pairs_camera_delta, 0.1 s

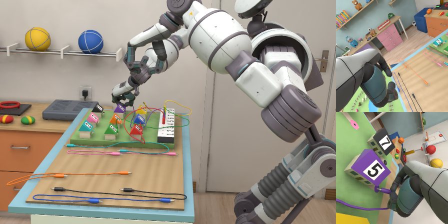R -223 -33 2270, 9 66 74, -97 -11 22, 0, tips 23 46 134, 28 65 136, 9 55 81. L -75 -116 1378, -5 96 29, 99 8 -9, 8, tips 24 -39 133, 26 -79 135, 9 -54 93. Base. Camera 688, 5 -96 -28

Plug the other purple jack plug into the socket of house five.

R: position x=-1 y=+3 z=-1 rotation rx=+0.0 ry=-0.1 rz=+0.1 thumb thumb_x=+1 thumb_y=+4 thumb_z=-2 index index_x=+0 index_y=-3 index_z=-2 middle middle_x=+0 middle_y=+0 middle_z=+0 | L: position x=+0 y=+0 z=+0 grip=+1 thumb thumb_x=+0 thumb_y=+0 thumb_z=+0 index index_x=+0 index_y=+0 index_z=+0 middle middle_x=+0 middle_y=+0 middle_z=-1 | base forward=+0 left=+0 turn_left=+0.0
